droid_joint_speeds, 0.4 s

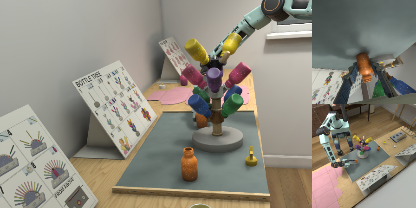R joints 19 78 24 62 28 70 50, 585 151 51, -22 79 -57, -96 -27 0, 44. Torso joints 414. Base. Camera 58 1218 458, 55 -79 -28, -83 -55 -8

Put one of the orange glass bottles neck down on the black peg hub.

[0.02, -0.12, 0.01, 0.11, 0.00, -0.03, -0.02, 0.76, 0.000, 0.000, 0.000, 0.000]
